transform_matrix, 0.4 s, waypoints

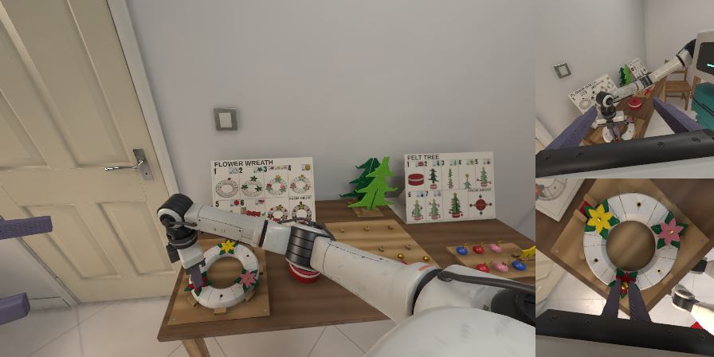R 535 -78 829, 0 1 -100, -100 0 0, 17. L 437 98 1164, 3 -96 -28, -100 -2 -3, 128. Base. Head -36 30. Camera 143 -53 1364, 70 -51 -50, -59 -81 0
right matrix: -0.002 -1.000 0.002 0.535 -1.000 0.002 0.010 -0.078 -0.010 -0.002 -1.000 0.829; gripper: 0.017
left matrix: -0.019 -0.999 0.026 0.437 -0.281 -0.020 -0.959 0.098 0.959 -0.026 -0.281 1.164; gripper: 0.128
base: 0.000 0.000 0.000
head: -0.627 0.525

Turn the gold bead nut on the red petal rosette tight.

right matrix: -0.359 -0.933 0.003 0.535 -0.933 0.359 0.006 -0.079 -0.007 -0.001 -1.000 0.828; gripper: 0.013
left matrix: -0.019 -0.999 0.026 0.437 -0.281 -0.020 -0.959 0.097 0.959 -0.026 -0.281 1.164
head: -0.625 0.526
